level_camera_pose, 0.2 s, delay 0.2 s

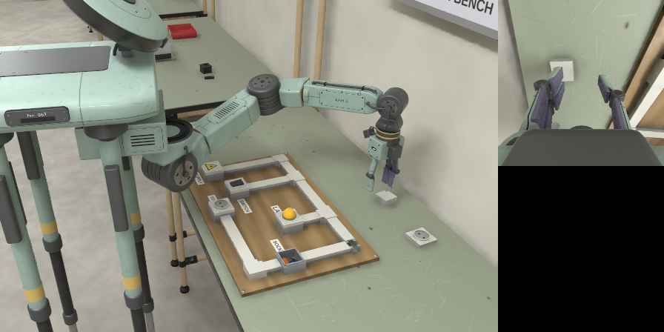R 374 796 1229, -1 100 -1, -88 -1 -48, 57. Base. Camera 876, 0 52 86, 100 0 0
R594699557499600499412499452057 B500500500

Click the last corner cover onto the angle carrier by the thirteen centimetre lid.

R602705561500600500414500449057
